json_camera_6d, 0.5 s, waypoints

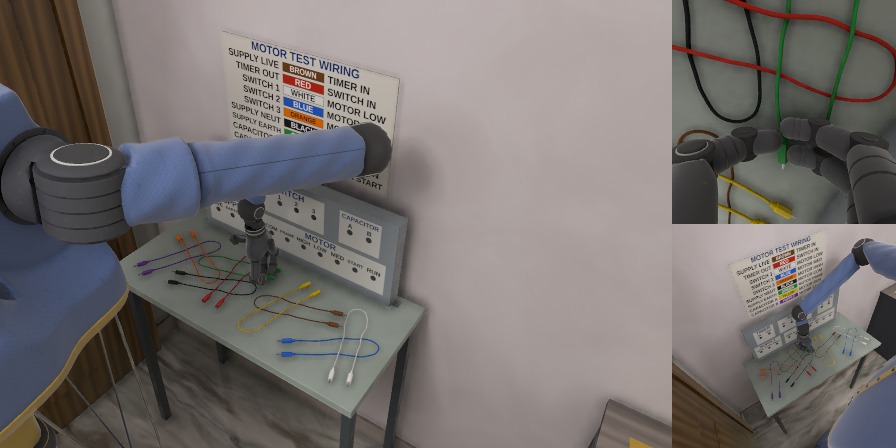R -219 162 1696, 7 78 62, 25 -61 75, 1, tips 0 -13 159, 15 5 160, -15 14 160. Camera 1178, 3 -79 -61
{"arm": {"position": [-0.219, 0.162, 1.696], "rotation": [-0.966, -0.107, 0.237, 0.251, -0.614, 0.748], "gripper": 0.001, "thumb": [0.000, -0.013, 0.159], "index": [0.015, 0.005, 0.160], "middle": [-0.015, 0.014, 0.160]}}

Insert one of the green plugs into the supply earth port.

{"arm": {"position": [-0.222, 0.143, 1.672], "rotation": [-0.982, -0.059, 0.179, 0.176, -0.622, 0.763], "gripper": 0.000, "thumb": [0.000, -0.002, 0.153], "index": [0.015, -0.003, 0.156], "middle": [-0.015, 0.005, 0.156]}}
